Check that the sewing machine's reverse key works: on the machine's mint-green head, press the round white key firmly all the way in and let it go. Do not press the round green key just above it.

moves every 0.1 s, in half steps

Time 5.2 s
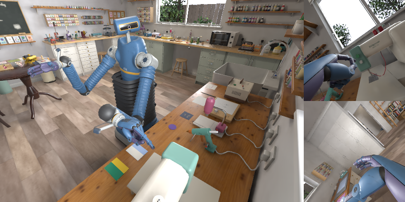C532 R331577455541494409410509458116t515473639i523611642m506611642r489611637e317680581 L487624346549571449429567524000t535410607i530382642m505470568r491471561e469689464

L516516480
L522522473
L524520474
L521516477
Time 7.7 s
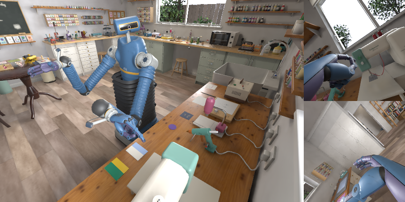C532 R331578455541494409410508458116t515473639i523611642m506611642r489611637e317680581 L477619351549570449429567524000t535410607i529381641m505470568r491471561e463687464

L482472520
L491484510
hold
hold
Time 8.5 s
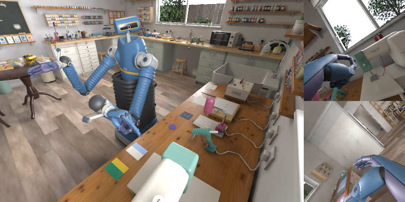C532 R331578455541494409409509458116t515473639i523611642m506611642r489611637e317680581 L475616353549570449429567524000t535410607i530382642m505470568r491471561e461686464

hold
hold
hold
hold
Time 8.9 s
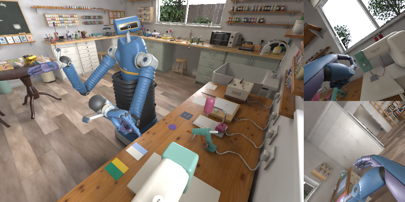C532 R331578455541494409409508458116t515473639i523611642m506611642r489611637e317680581 L475616353549570449429567524000t535410607i530382642m505470568r491471561e461686464

done
